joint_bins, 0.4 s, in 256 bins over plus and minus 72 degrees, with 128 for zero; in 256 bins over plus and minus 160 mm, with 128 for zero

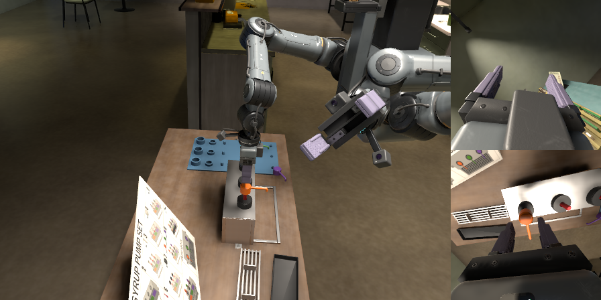R joints 108 -1 -111 93 -68 17 16, 432 55 1033, 0 0 -100, -21 -98 0, 49. L joints 20 129 -5 130 -65 -62 115, 434 584 1490, 64 74 22, 55 -25 -80, 94. Torso joints 477. Base. Camera 671 1030 1748, -14 -84 -53, -99 15 3

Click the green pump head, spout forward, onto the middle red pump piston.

128 128 128 128 128 128 128 132 128 128 128 128 127 128 129 255 128 128 128 128
